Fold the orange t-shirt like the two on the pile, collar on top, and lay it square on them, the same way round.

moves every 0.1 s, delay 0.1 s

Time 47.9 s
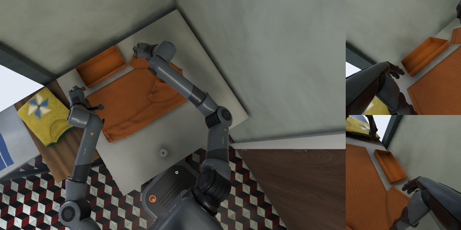C583 R470794353500600500414500551090t517492623i528596625m506601625r483601621e548771278 L401795304500600500547500411091t517508623i528400625m506399624r483400621e410747191

R495501505t500511500i499490500m500489500r501488500 Lt500488500i499512500m500512500r501513500
R495502505t500511500i499489500m500488500r501488500 L499500500t500487500i499511500m500512500r501512500
R495501505t500511500i499489500m500488500r501488500 Lt500486500i499512500m500512500r501512500
R495501506500499500500t500510500i499488500m500488500r501488500 L499500501t500488500i499512500m500512500r501512500
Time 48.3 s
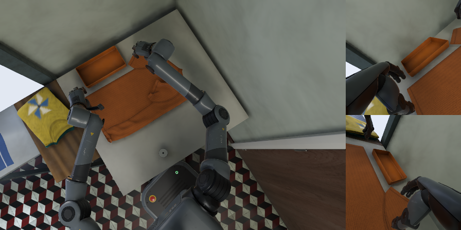C583 R468794355500600500414500551061t517506624i527581625m506587625r484585621e545770279 L401795304500600500547500412060t517492624i527415625m506415624r484417621e410747191

R494501506t500510500i499488500m500488500r501488500 L499501501t500490500i499512500m500512500r501512500
R494502506t500509500i499494500m500487500r501489500 L499501501t500491500i499511500m500511500r500505500
R494503507501500500500t500510500i500496500m500494500r500495500 L499501501t500491500i499506500m500505500r500505500
R494502507t500506500r500496500 L500501501t500497500i500504500m500504500
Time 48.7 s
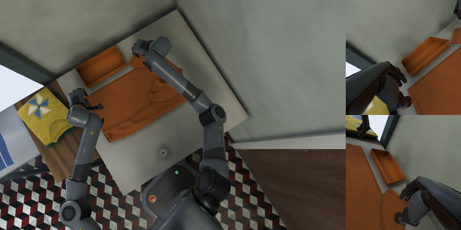C583 R465795358500600500413501550035t517518624i525568625m506571625r485570621e541768280 L401795304500600500547500412032t517479624i526430625m506430625r485431621e410747191

R494503506t500508498i499493498m500496499 L500501501t500497500
R494504506t500502500i500499500m500497500 L499502501t500496499i500504499
R494504506t500505499i500498499m500498499 L498503501t500499500i500500499
R495504506t501513497i500495499m500497499 L498503501t500499500i500499500
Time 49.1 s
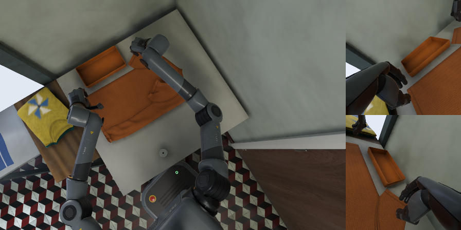C583 R463797361500600500413500550021t517527623i525563624m506566625r486566621e537767281 L401796305500600500547500411022t517473623i525435625m506434625r486433621e411747192

R495505506500499500500t500501500i500502500m500501500 L499503501
R495505505 L499504501
R495506505m500502501 L499505501
R496506505 L499505501
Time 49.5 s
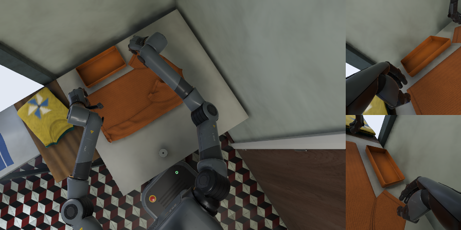C583 R460799363500600500413500549018t517531623i525564624m506566624r486566621e532766282 L400798306500600500547500412022t517472623i525434625m506434625r486433621e412748193

R497506504 L499505502
R497506503 L499506501
R497506503 L500507501
R497506503 L499507501
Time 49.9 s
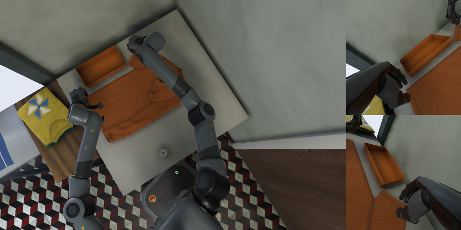C583 R459802365500600500413500549021t517528623i525566624m506567625r486566621e529765282 L400800306500600500547500411022t517472623i525434625m506434625r486433621e413749193

R497506503 L499507500
R498506502 L500507500
R499506501500499500500 L500508501
R499506501 L500508500
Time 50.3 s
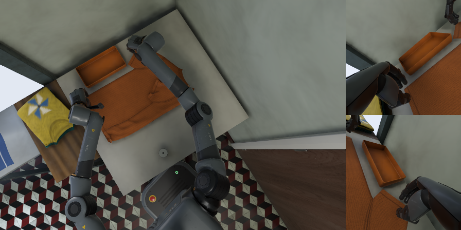C583 R458804367500600500413500549021t517528623i525566624m506567625r486566621e527764282 L399803307500600500547500412022t517472623i525434625m506434625r486433621e414750194

R499506501 L500508500
R499505500 L500507500
R500502500 L500504500
hold
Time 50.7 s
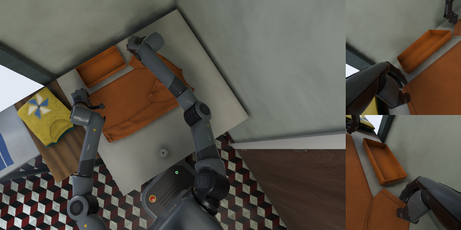C583 R457807367500600500412500548021t517528623i525566624m506567625r486566621e525764282 L399807307500600500547500411022t517472623i525434625m506434625r486433621e416751194

hold
hold
R500501500 L500502500
R500504500 L499504501
R500506500 L499506501
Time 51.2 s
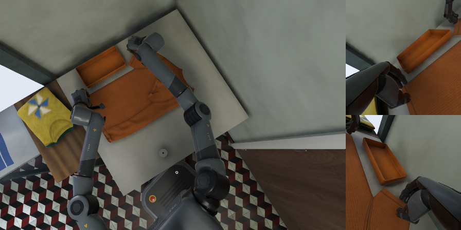C583 R457807367500600500412500548021t517528623i525566624m506567625r486566621e525764282 L399807307500600500547500412022t517472623i525434625m506434625r486433621e416752194

R500506500 L499506501
R500505499 L499506501
R500503499 L500505500
R500503500 L500504500
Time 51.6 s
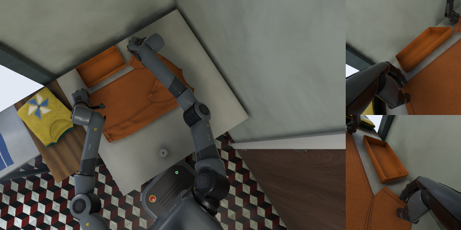C583 R457810367500600500412500548021t517528623i525566624m506567625r486566621e525765282 L399810307500600500547500412022t517472623i525434625m506434625r486433621e418753195

R500503500 L500503500
R500503499 L500503500
R500504499 L500503500
R500504500 L500503500
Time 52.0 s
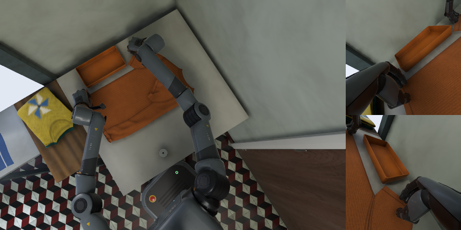C583 R457811367500600500412500548021t517528623i525566624m506566625r486566621e525765281 L399812307500600500547500412022t517472623i525434625m506434625r486433621e418753196

L500504500
R500505499t500499501i500501501 L500504500
L500504500
Lt500501500
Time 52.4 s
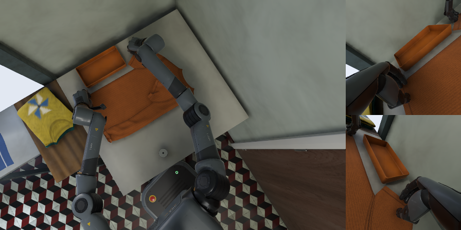C583 R457811367500600500412500548021t517528623i525565624m506566625r486566621e525765281 L399813307500600500547500411021t517472623i525434625m506434624r486433621e419754196

Ri500502500
Rt499499500 L499505501
hold
R500506500 L500504500
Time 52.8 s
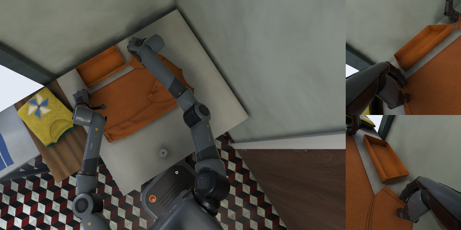C583 R457811367500600500412500548021t517528624i525566625m506566625r486566621e525765281 L399813307500600501547501411021t517473623i525434625m506435624r486433621e419754196

hold
Rt500498500 Lt500501501m500499500
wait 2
L499505500
Ri500502501 Lm500499501
Rt500499500
Lt500502500
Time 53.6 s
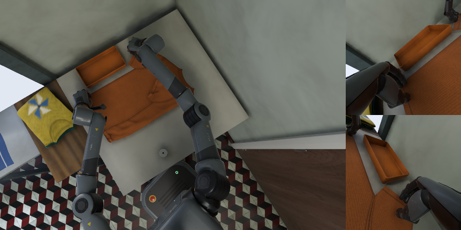C583 R457811367500600500412499548022t517528624i525566625m506566625r486566621e525765281 L399813307500600500547500411021t517472624i525434625m506434625r486433621e419754196

R501506500t500505500i500495500m500495500r500495500 L500505500t500495500i500505500m500505500r500504500
R502506499 L500505499
R503506499t500505500i499494500m500495500r500494500 L501505498i500505500m500505500r500505500
R503506499t500505500i499494500m500495500r500494500 L500505498t500494500i499505500m500505500r500505500
R503506499t500505500i499494500m500495500r500494500 L500505498t500495500i500505500m500505500r500505500
